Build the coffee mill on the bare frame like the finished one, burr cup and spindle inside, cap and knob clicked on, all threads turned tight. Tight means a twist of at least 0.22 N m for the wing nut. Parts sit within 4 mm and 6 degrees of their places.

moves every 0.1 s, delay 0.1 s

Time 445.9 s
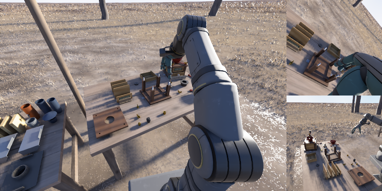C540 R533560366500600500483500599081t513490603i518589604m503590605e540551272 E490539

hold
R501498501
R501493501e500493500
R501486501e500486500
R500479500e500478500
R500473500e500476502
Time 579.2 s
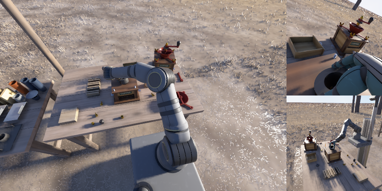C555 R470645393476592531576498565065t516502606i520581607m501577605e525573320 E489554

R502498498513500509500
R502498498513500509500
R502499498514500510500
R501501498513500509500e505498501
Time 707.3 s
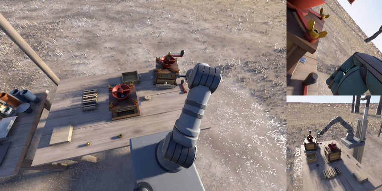C555 R593657402508598517541481589000t518537568i515539604m505537562e558567313 E489554

R451495478500503500500i500501500e465481487
R446498491501503500500i500501500e459489495
R450500503i500501500e460497502
R460500509500502500500i499503501e464502506
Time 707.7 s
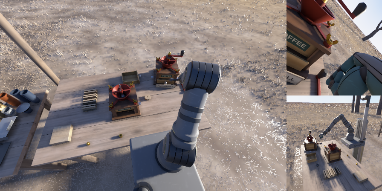C555 R578654392509598518544480587000t518537568i515538604m505537562e547558307 E489554

R476500509e476504505
Ri500501501
Ri500501500
Ri500501500
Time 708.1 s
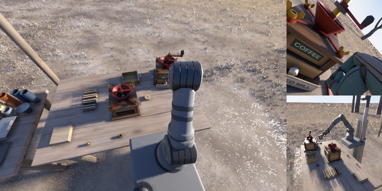C555 R567654395509598518546480587000t518537568i515539604m505537562e537559309 E489554

hold
hold
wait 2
R501501500
hold
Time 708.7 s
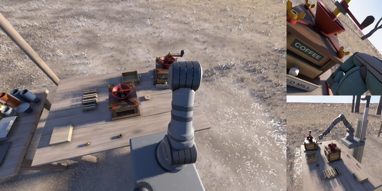C555 R567654395509598518546480587000t518537568i515540604m505537562e537559309 E489554

hold
hold
B499501500
B496508500
R500499500 B489520500
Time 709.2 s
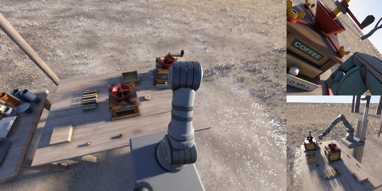C555 R567655395509598518546480587000t518537568i515540604m505537562e537559309 E489554

B482534500
B476545500
B474550500
B474548500
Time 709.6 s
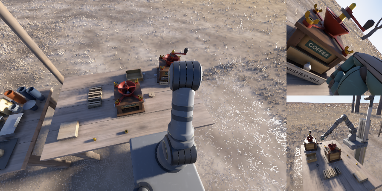C555 R567655395509598518546480587000t518537568i515540604m505537562e537559309 E489554

B478542500
B483531500
R502501502500500500500 B491517500
hold
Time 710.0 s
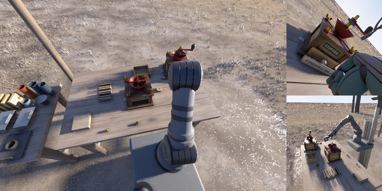C555 R568654395510598518546480587000t518537568i515540604m505537562e538559309 E489554

hold
hold
hold
hold
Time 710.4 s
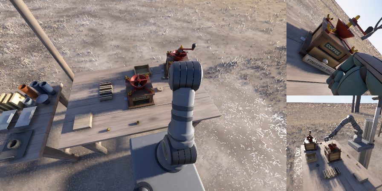C555 R567655395509598518546480587000t518537568i515540604m505537562e537559309 E489554

hold
R500497500
R498484499500501500500
R496469496500502499500
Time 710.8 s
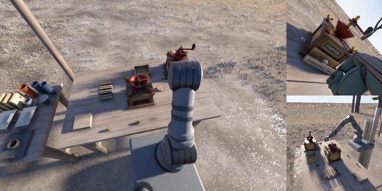C555 R567654395509598518546480587000t518537568i515540604m505537562e537559309 E489554

R491464493
R487467491501502500500
R485470491
R481470489502502500500
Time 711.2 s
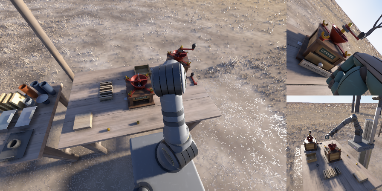C555 R564643392510598518548480586000t518537568i515540604m505537562e525557303 E489554

R471469482502502499500
R461471474501503499500
R452476468501503499500
R449482466501504498500
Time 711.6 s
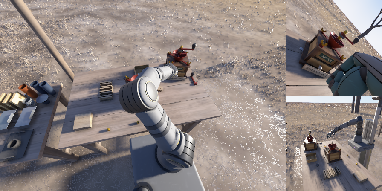C555 R553633386511598519550478584000t518537568i515540604m505537562e504561293 E489554

R448491465502503498500
R449499465501503499500
R453510468501503499500
R461518473500503499500e475546459
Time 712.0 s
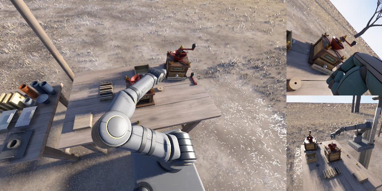C555 R535630374513597521552476582000t518537568i515540604m505537562e485574274 E489554

R475525482
R487525491500502500500
R496518497
hold
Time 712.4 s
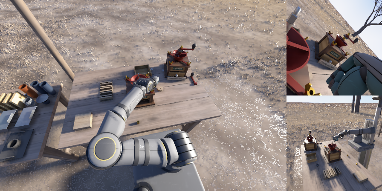C555 R526638367514597521554474580000t518537568i515540604m505537562e478587263 E489554

hold
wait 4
R501500502
hold
hold
